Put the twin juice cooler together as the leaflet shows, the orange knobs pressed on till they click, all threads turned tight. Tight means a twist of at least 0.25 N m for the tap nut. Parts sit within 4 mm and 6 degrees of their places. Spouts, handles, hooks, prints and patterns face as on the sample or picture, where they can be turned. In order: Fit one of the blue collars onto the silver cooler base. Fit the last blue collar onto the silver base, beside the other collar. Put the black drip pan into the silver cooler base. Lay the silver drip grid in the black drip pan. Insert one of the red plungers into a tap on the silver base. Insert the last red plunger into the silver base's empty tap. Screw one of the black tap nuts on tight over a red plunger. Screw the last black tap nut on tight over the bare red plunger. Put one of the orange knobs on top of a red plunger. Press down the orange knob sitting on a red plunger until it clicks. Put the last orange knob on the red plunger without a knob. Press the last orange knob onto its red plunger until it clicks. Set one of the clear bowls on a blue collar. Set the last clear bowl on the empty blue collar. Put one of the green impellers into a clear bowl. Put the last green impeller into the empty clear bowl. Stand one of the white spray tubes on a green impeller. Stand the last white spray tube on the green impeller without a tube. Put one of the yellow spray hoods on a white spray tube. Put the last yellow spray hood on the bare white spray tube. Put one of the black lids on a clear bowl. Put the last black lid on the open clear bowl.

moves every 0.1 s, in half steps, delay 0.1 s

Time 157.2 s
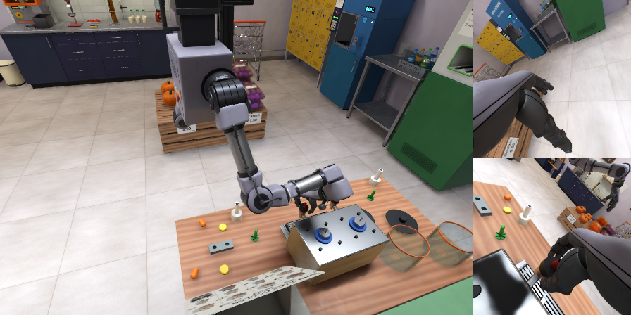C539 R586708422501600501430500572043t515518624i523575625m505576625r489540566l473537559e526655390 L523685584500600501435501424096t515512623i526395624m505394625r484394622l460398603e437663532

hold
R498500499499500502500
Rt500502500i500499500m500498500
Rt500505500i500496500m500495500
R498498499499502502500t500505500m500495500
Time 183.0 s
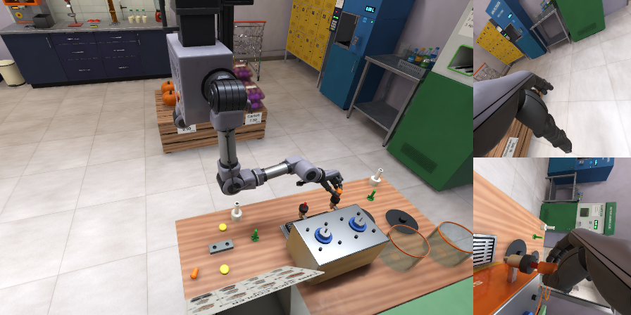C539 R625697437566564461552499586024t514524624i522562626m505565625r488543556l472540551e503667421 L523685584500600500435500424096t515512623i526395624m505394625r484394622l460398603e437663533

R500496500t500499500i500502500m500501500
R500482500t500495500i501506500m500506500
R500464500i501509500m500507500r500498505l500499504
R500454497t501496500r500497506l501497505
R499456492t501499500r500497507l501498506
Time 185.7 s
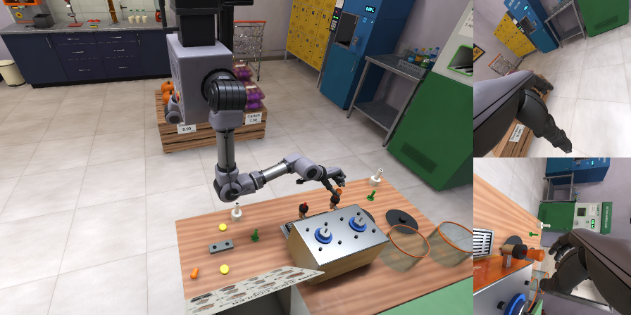C539 R621685431567564462551498586052t515515625i524585626m505579625r489540566l473538559e501666411 L511688589503600505451506413096t515512623i526395624m505394625r484394622l460398603e426659535

R461456445i499494500 L391528549515448495500
R459470446 L390530548517448496500
R472480462 L391530549515448497500
R488490484 L394530551517448499500
R497496495 L392530552517446502500
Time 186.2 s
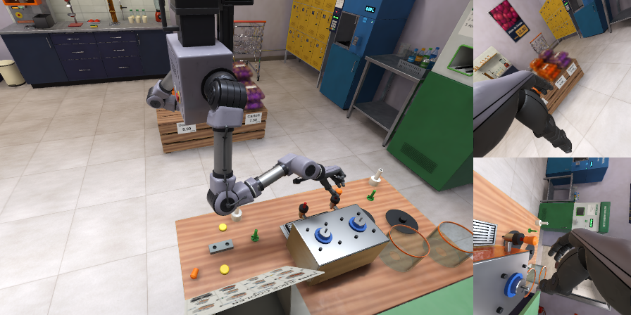C539 R614676420566564461551499586050t515514625i523580626m505579625r489540566l473538559e497660392 L484695602501598519494519402096t515512623i526395624m505394625r484394622l460398603e404642547

L392530552516446503500
L396528550516448503500
L400528548516450506500
L405526545513452506500
L427520535509462505500
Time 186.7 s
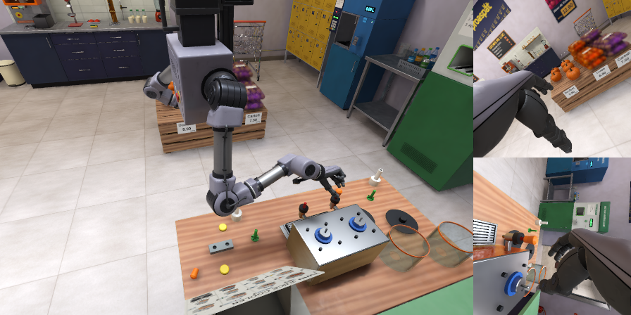C539 R613676420566564461551499586050t515514625i523580626m505579625r489540566l473538559e497659390 L456702615487594531537533413096t515512623i526395624m505394625r484394622l460398603e399633557

L449514525506474505500
L475508510503486505500
hold
L500502500
L500502500500500500500
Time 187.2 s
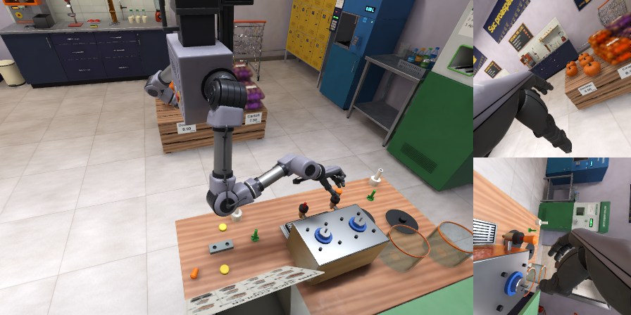C539 R614676419566564461551499586050t515514625i523580626m505579625r489540566l473538559e497659390 L446705620479593532549538422096t515512623i526395624m505394625r484394622l460398603e400632561

hold
L500500500 B499501494
B497503483
B494506470
B491509458
B489512447
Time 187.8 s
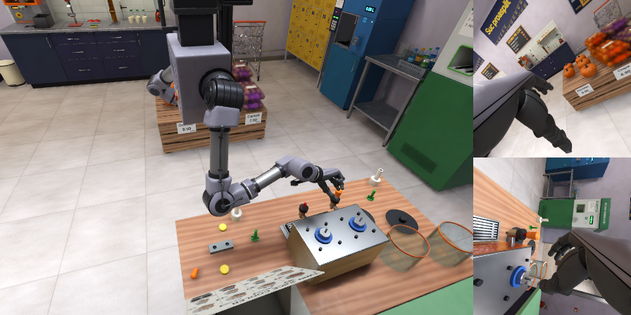C539 R610676414565564458555499583050t515514625i523580626m505579625r489540566l473538559e491659390 L451705621481593533546538420096t515512623i526395624m505394625r484394622l460398603e402633565

B488514438
B486515430
B485516424
B485517421
B485518419
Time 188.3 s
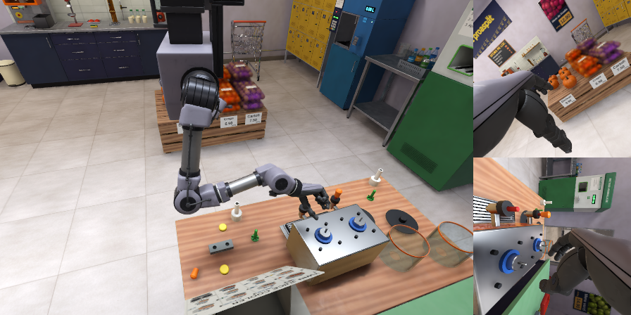C539 R584676389554564445573499569050t515514625i523580626m505579625r489540566l473538559e463659392 L477705627489592536526538411096t515512623i526395624m505394625r484394622l460398603e416633583

B485517422
B485516423
B486515429
B487514435
B489512444
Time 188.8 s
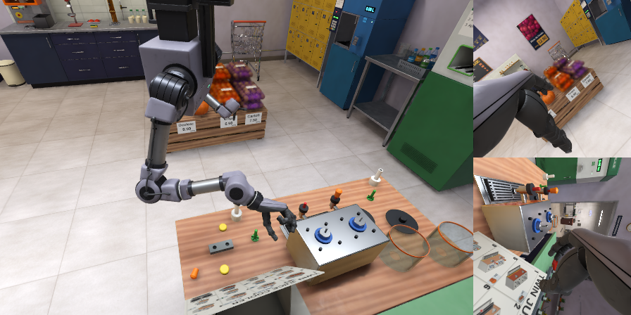C539 R545676367536564432589499546050t515514625i523580626m505579625r489540566l473538559e430659404 L509705626499592538501538408096t515512623i526395624m505394625r484394622l460398603e439633600

B491509455
B494507467
B496504479
hold
hold
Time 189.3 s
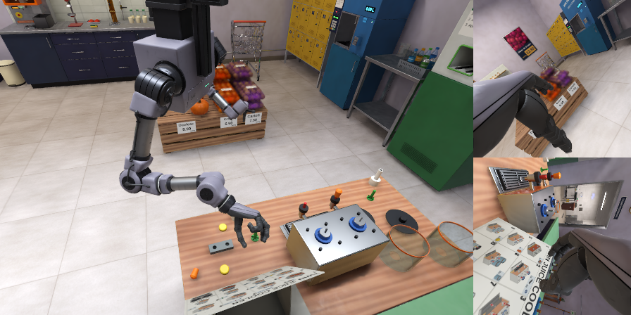C539 R523676361525564427595499532050t515514625i523580626m505579625r489540566l473538559e415659414 L526705622505592538487538408096t515512623i526395624m505394625r484394622l460398603e453633607

hold
hold
hold
hold
R483518498510506504500
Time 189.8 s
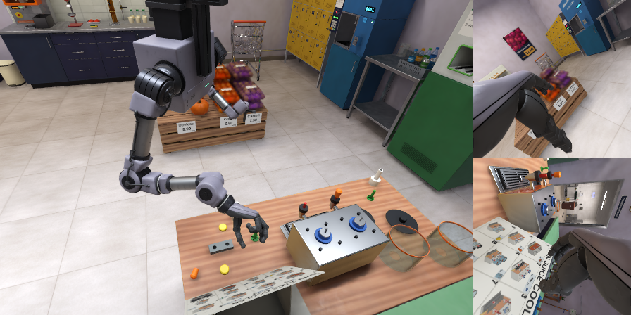C539 R523676361525564427595499531050t515514625i523580626m505579625r489540566l473538559e415659414 L526705621505593538486538408096t515512623i526395624m505394625r484394622l460398603e453633607

R464540495523510507500
R444564491538514511500
R431580491549516514500
R426588494555516513500
R423592500557514510500
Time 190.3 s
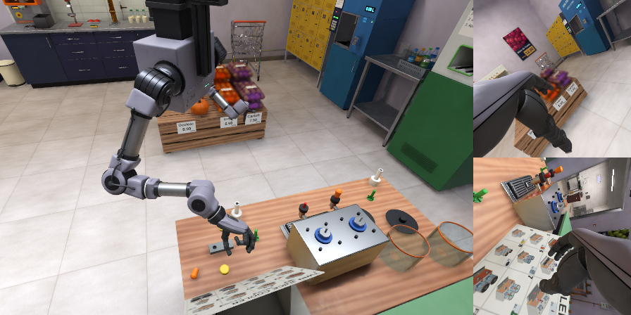C539 R510691360512584447598499521050t515514625i523580626m505579625r489540566l473538559e405652405 L526705621505593537486538408096t515512623i526395624m505394625r484394622l460398603e453632607

R423592500559514509500
R421594500559516509500
R422590501556518506500
R417592505556522503500
R411588502554528502500
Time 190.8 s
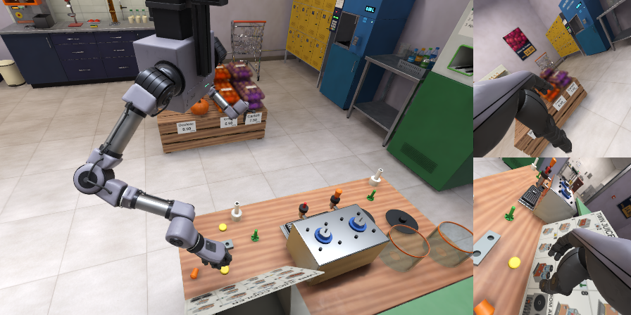C539 R489716362501600495600499505050t515514625i523580626m505579625r489540566l473538559e396636390 L526705621505593537486538408096t515512623i526395624m505394625r484394622l460398603e453632607

R409584501549532498500
R414582502542536497500
R424578503535534496500
R453564502521522497500
R483548501510510498500
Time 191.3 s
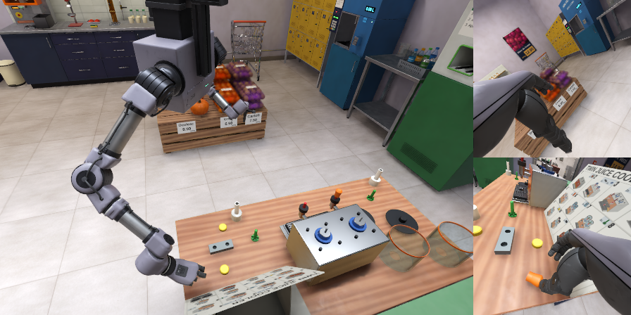C539 R467738363508595532597500477050t515514625i523580626m505579625r489540566l473538559e395634389 L526705622505593538486538408096t515512623i526395624m505394625r484394622l460398603e453633607

R499528502
hold
hold
hold
R502514507t500501500i500498500m500498500
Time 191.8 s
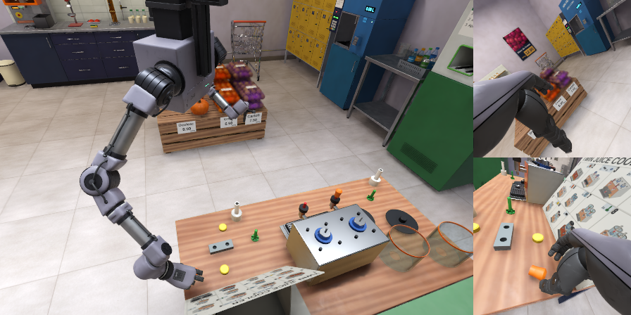C539 R466742363509594534597500474050t515514625i523580626m505579625r489540566l473538559e399639391 L526705621505593538486538408096t515512623i526395624m505394625r484394622l460398603e453633607

R504528514499498502500t500505500i499494500m500495500
R504536517m500495500
R505536515t500505500i499494499m500495500
R502532510t500504500i499493499m500495500
R502524507t500504500i499493500m500495500
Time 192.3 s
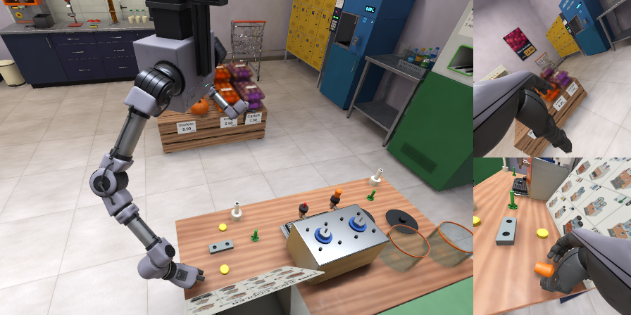C539 R467750367508594533597500475039t515519625i523573625m505573625r489540566l473538559e403644395 L526705622505592538486538409096t515512623i526395624m505394625r484394622l460398603e453633607

R500516506t500504500m500495500
R500508503t500505500i500495500m500495500
Rt500505500i499494500m500495500
R500502500t500505500i499494500m500495500
Rt500505500i499494500m500495500
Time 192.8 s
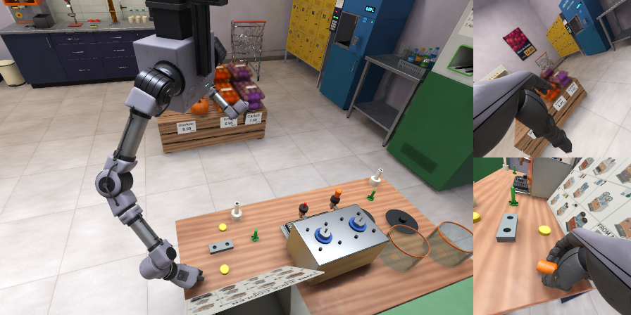C539 R467753368508594533597501475025t515525625i522564626m505566626r489540566l473538559e405647397 L526705622505593538486538408096t515512623i526395624m505394625r484394622l460398603e453633607

Rt500505499i500498499m500498499
Rt501512497i500495498m500496498r500500498l500500498
R499502502t501518495i499493497m500494497r500500497
Rt501518495i499491497m500492497l500500497
Rt501518495i499489497m500490497r500500497
R500496500r500500497l500500498
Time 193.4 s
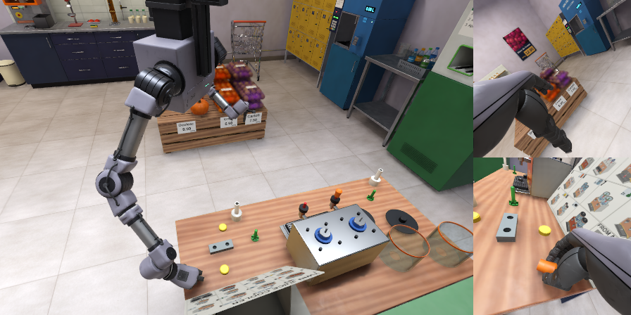C539 R467753368508594533597501475022t515527624i522563626m505565625r489540564l473538557e405647397 L526705621505593538486538408096t515512623i526395624m505394625r484394622l460398603e453633607

R504476501498498499500l500500498
R512454505496494499500i499490497m500491496r500500497l500500498
R538444517489480501500
R569444531479464503500r500501497l500501498
R594444544470454501500
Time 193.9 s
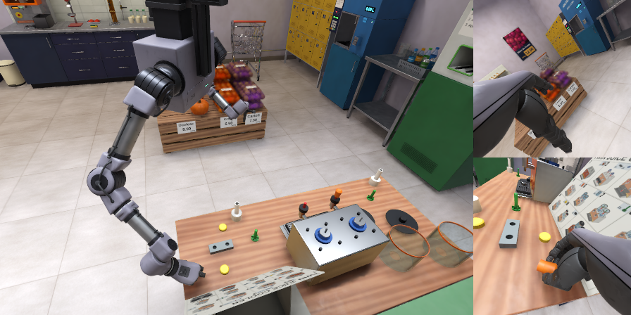C539 R470745369506595530598500481021t515527625i522562626m505564625r489540559l473538554e400644396 L526705621505593537486538408096t515512623i526395624m505394625r484394622l460398603e453633607

R601446548467450498500
R603446549466448497500t502518495r500501498l500501498
R600448547466448494500
R601444551464448490500
R597446550466450487500r500501499l500501499
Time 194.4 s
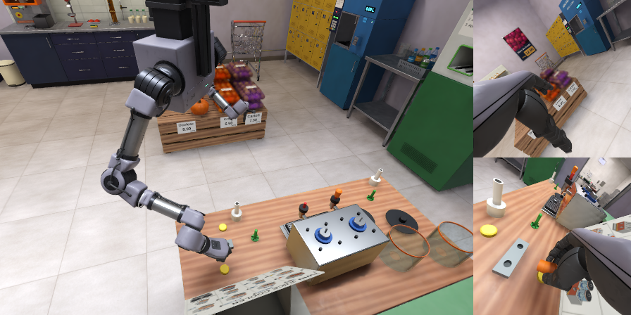C539 R495731380500600502597499526021t515527625i522562626m505564625r488542556l472539552e406653406 L526705621505592538486538409096t515512623i526395624m505394625r484394622l460398603e453633607

R597444553468450482500
R597444553467450480500
R596444551470450477500
R594446550471450475500
R597444550474450472500
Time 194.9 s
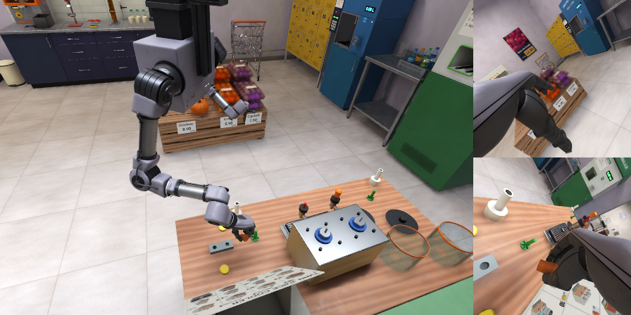C539 R521716393522595477575499566021t515527625i522562626m505564625r488543555l472540551e423663421 L526705622505592538486538409096t515512623i526395624m505394625r484394622l460398603e453633607

R594448550478452470500
R597448550479452466500
R596450548483452464500
R600452547487452463500
R601454545489452461500
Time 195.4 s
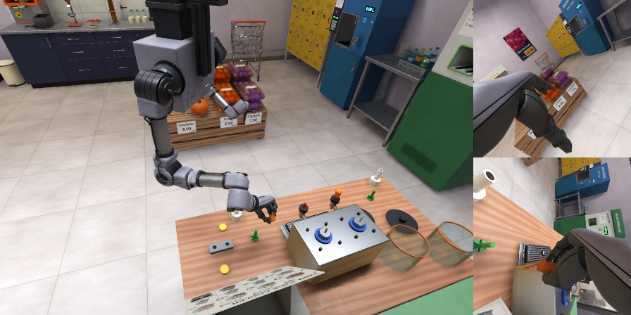C539 R548702406558578476539499592021t515527625i522562626m505564625r488543555l472540551e443667431 L526705622505592538486538409096t515512623i526395624m505394625r484394622l460398603e453633607

R602456544492452461500
R602460544494452461500
R601466540499454462500
R589478535500460466500
R558502521501474477500
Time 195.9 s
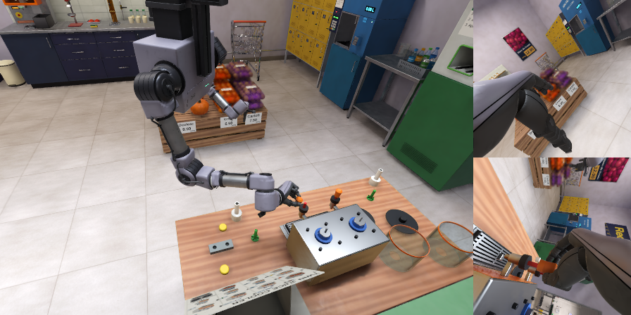C539 R576690419586551503496500600021t515527625i522562626m505564625r488543555l472540551e466662428 L526705622505592538486538409096t515512623i526395624m505394625r484394622l460398603e453633607

R523524510501488490500
R503524503
R498512499
hold
hold
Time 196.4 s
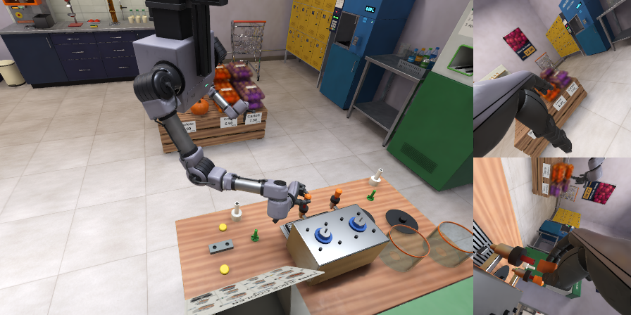C539 R584692422590541515484500599021t515527625i522562626m505564625r488543555l472540551e474659425 L526705622505593538486538408096t515512623i526395624m505394625r484394622l460398603e453633607

hold
R497504500
R497508500
R497510500
R499510502
R500510500
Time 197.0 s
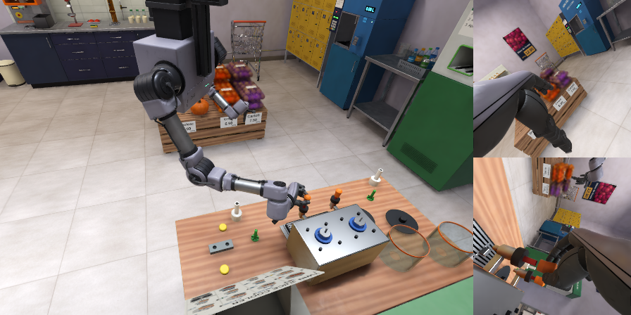C539 R584693422590542514484500599021t515527625i522562626m505564625r488543555l472540551e474659424 L526705622505593538486538408096t515512623i526395624m505394625r484394622l460398603e453633607

R500510500
R500510500
R500510500
R500510500
R500508500
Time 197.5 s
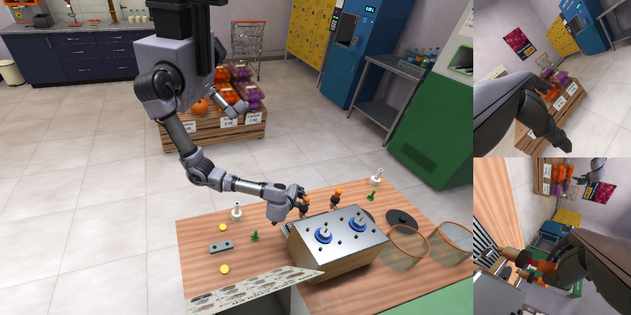C539 R584696422590542514484500599021t515527625i522562626m505564625r488543555l472540551e474659424 L526705622505593538486538408096t515512623i526395624m505394625r484394622l460398603e453633607

R500510500
R500510500
Rt503518495
hold
hold
